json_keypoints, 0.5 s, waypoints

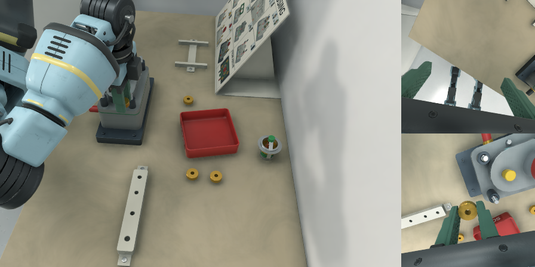R 386 -380 145, 0 0 -100, 47 88 0, 27. L 471 82 233, 0 0 -100, 0 -100 0, 110. Base. Camera 338 -941 661, 26 61 -75, 94 -33 5
{"right": {"points": [385.6, -380.2, 265.0, 375.0, -400.4, 144.9, 397.1, -359.3, 145.1]}, "left": {"points": [471.2, 81.8, 353.4, 471.3, 16.7, 233.5, 471.3, 146.7, 233.4]}, "base": [0.0, 0.0, 0.000]}

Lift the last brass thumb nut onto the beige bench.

{"right": {"points": [435.8, -457.3, 208.9, 426.4, -457.0, 88.9, 446.4, -457.4, 89.0]}, "left": {"points": [471.1, 82.0, 353.5, 471.2, 16.8, 233.6, 471.2, 146.8, 233.5]}, "base": [0.0, -0.1, 0.000]}
